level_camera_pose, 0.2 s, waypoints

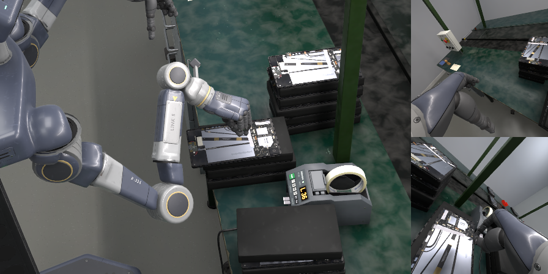R 7 1206 1247, 23 97 -11, 97 -24 -10, 0, tips 15 39 124, 17 54 125, 7 44 64, -9 40 57, -22 40 52. L -190 1051 1513, 18 97 -14, -45 -4 -89, 96, tips 15 12 123, 21 -106 124, 4 -106 125, -13 -107 122, -28 -104 102. Camera 1386, -5 70 71, 100 7 0
R502802562523597489597476490000t500500500i500500500m500500500r500500500l500500500 L452763628518597486455496411096t500500500i500500500m500500500r500500500l500500500

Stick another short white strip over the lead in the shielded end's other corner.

R501802562520598494596479483000i500499500m500501499r500500501l501501499
